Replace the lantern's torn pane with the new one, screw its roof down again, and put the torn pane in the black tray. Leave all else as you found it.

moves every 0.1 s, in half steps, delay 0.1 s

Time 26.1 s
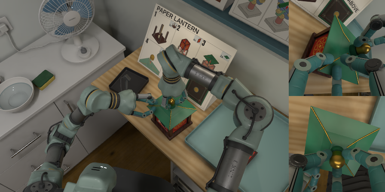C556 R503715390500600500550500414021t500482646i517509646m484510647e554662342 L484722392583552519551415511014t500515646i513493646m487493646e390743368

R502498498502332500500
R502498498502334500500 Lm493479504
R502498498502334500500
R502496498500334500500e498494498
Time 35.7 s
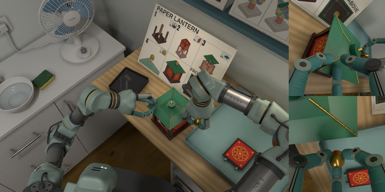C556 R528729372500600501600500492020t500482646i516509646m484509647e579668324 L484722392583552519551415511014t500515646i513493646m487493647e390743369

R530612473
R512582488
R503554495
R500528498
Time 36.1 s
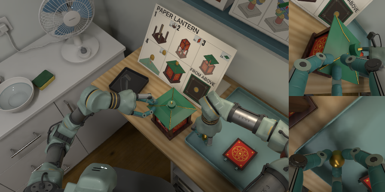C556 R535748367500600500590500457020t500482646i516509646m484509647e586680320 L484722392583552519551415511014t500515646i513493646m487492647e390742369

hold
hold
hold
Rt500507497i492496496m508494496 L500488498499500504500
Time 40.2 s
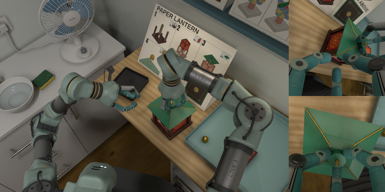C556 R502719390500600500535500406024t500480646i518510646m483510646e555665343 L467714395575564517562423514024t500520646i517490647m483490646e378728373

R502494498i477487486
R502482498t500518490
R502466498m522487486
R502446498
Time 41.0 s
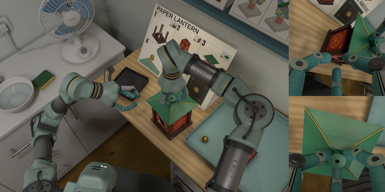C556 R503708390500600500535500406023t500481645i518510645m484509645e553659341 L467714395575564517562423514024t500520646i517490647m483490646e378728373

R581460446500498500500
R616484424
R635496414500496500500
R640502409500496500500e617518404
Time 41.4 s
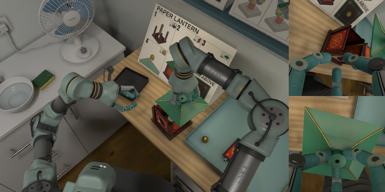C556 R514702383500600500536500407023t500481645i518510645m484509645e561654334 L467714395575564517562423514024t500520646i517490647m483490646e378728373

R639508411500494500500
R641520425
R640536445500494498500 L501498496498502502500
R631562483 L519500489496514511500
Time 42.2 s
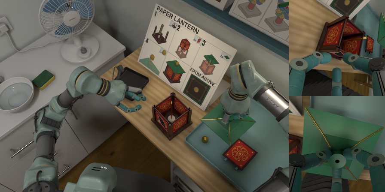C556 R554716373500600500541500409022t500481645i518510645m484509645e587664310 L473716391569572503572430507024t500520646i517490647m483490646e382723376

R602590602500494500500 L597512456479564539500e629416542
R604582604 L593510456479564535500e634420531
R599578599502496498500 L587510459478560529500
R573578572 L572508465481550523500
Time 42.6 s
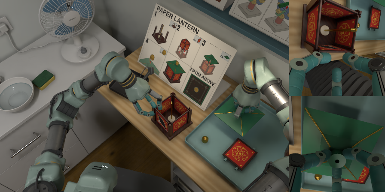C556 R570731388499600499543500410023t500481645i518509645m484509645e585672318 L488718384549583474583446487024t500520646i517490647m483490646e401710384

R543578542502498498500 L555506474484538516500
R514566516 L532502483489524510500
R501548504 L513500490495512505500
R496526501
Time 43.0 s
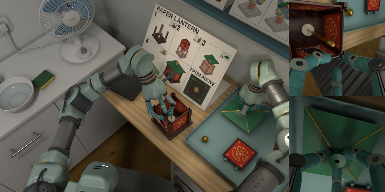C556 R578743396499600499544500410023t500481645i518509645m484509645e581679325 L496720380534584457584453474024t500520646i517490647m483490646e416702385

L497498496
hold
hold
hold
hold
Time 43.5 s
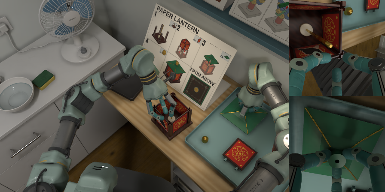C556 R578746396500600500544500410023t500481645i518509645m483509645e581682325 L497720380533584457584453473024t500520646i517490647m483490646e417701385

L496498499
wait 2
Rt500516492i480487487m520487487 L494514499
Ri481488488m518487488 L492530497
Rt500515493i482488489m518488489 L492542497
Rt500514493i483489490m517489490 L493544497
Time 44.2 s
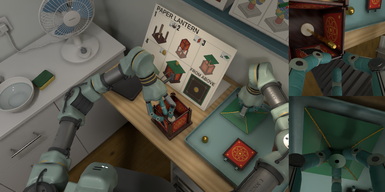C556 R578746396500600500544500410023t500481645i518509645m483509645e581682325 L496722380533584457584453473024t500520646i517490647m483490646e416702385

L495538497
Rm516489490 L497530496t500496500i497502500m503502500
Ri484490491 L498518498i496502500m504502500
Lt500496500i496502500m504503500
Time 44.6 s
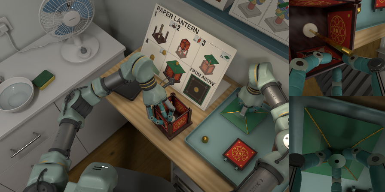C556 R578746396500600500544500410023t500480645i518509645m483509645e581682325 L496728379533584457584453473021t500518646i516491647m484490646e415707384

Rm516489491 Lt500496500i496503500m504503500
Lt500496500i496503500m504503500
Lt500496500i495503500m504502500
Lt500499500i495502500m504502500
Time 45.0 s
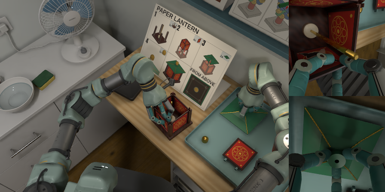C556 R578746396500600500544500410023t500480645i518509645m483509645e581682325 L496729379533584457584453473010t500514647i512494647m489494647e415708384

Lt500501500i494502500m504502500
Li494503499m501500500
Lt500497499i495502497m504502498
Lt500490496i487506492m512506493
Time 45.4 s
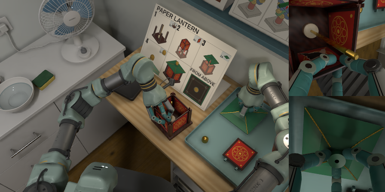C556 R578746396500600500544500410023t500480645i518509645m483509645e581682325 L496729380533584457584453473007t500514647i509496648m490495647e415708384

Lt500485492i481509486m519511487
Rt500511496i488492494m512492494 L498496498t500486492i480509486m521512485
Rt500504498i496497498m504497498 L498484498t500492496i487504493m516509490
R497498496t500499500i501500500m499500500 L498468498i488503493
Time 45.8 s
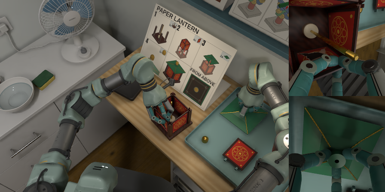C556 R578746396500600500544500410023t500480646i518509645m483509646e581682325 L496729379533584457584453473001t500509645i506499645m491495646e415708384

R497496496t500498500i502501500m498501500 L498440498
R497490496500504500500t500497500i503501500m498501500 L498416498e517446506
R498474498500524500500t500496500i503502500m497502500 L498396498e519430505
R497454496500548500500t500487501i511507501m489507501 L497388496e521426503
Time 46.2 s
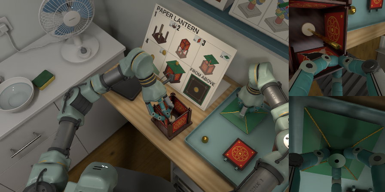C556 R578746396500600500543500410029t500477646i521511645m481510646e581682325 L496721380533584457584453473001t500510645i506499645m491495646e415703385

R494440489502578500500t500480501i518511501m482511501 L497386496i487502493
R490438475500598500500t500475500i522514501m477514500 L494388501
R485456450500614500500t500474500i524515501m475515500 L481400521503498495500
R479476426500622500500t500474500i523514500m476514500 L464418546507496493500
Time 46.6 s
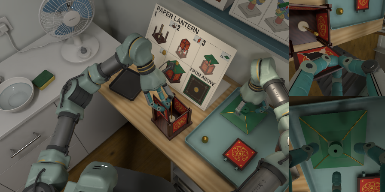C556 R578738394500600500505500400076t500453647i540523647m461522647e582678324 L495704380533584457584453473001t500509645i506499645m491495646e418691385

R472494407500626500500 L441450581514490486500
R469502399500626500500 L421476612517486481500i487501494m516510489
R469506395498626500500 L408498631521484479500
R469506395498626500500 L401506642523484478500e419508500
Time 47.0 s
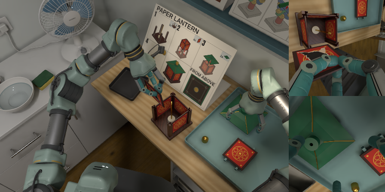C556 R574737381500600501443501418120t500431647i559534647m441534647e590679313 L488696392541584464582449474001t500509645i506499645m491495646e411683385

R469508395498626500500 L401508642523484478500
R471508395498626500500 L403510641525484478500
R473508399498622500500 L405522637525482478500t500492496i486500493m517511488
R474506405500614502500 L408542631527482478500
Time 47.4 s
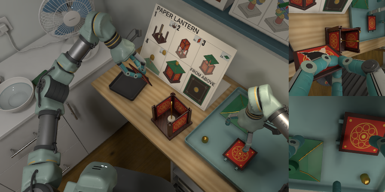C556 R570738365500600500404500471121t500431647i559534647m441534647e596683301 L473697415554581478577442474001t500509645i506499645m491495646e399684385

R476506421500596500500 L419578613527480476500
R481504440500574500500 L434608590527480476500t500490494i484501491m519512486
R489502463498548500500 L454628561525482478500t500492496i486500493m518511488e445636480
R493500481 L469628539523484480500t500493496i487499494m517510488
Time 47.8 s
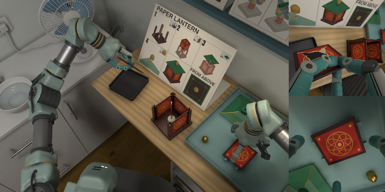C556 R566739353500600500402500522121t500431647i559534647m441534647e600687292 L462709433565576495572436473001t500509645i506498645m491495646e389692384

R497498492 L481608521518488485500
L486582512512490488500m518511488
L493548505509494493500
L494524501
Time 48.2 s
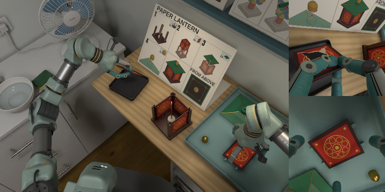C556 R566740352500600500404500529121t500431647i559534647m441534647e600688290 L459726438571570507569433472001t500509645i506498645m491495646e382711380

L498508498
hold
hold
Li487498495m519511487
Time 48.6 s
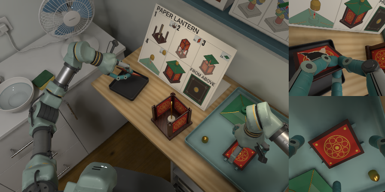C556 R566740352500600500404500529121t500431647i559534647m441534647e600688290 L459728438572569509568433472001t500509645i506498645m491495646e380714379

R498506498 L499506496501500504500
R500520498 L501522494501500508500
R500534498502498500500 L503534493502500512500
R500542498 L503538493
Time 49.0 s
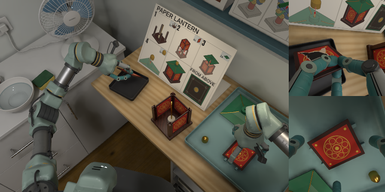C556 R566741352500600500404500529121t500431647i559534647m441534647e600688290 L459730438570571509570435471001t500509645i506498646m491494646e381715379

R500544498 L501530496
R498542498
R498536498 Lt499494497i487499494
R498530498
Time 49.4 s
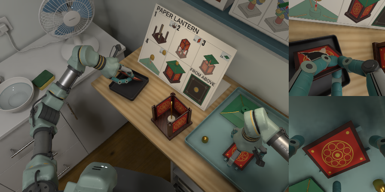C556 R566748352500600500404500528121t500431647i559534647m441534647e600691290 L459735438568573509572437471001t500509645i506498646m491494646e381716378

R500522498 Lt500497498i494500497m510506494
R500512498 Lt500499500i500500501m501500500
Lt500501500i501499500m499499500
Lt500503500i502498500m498499500
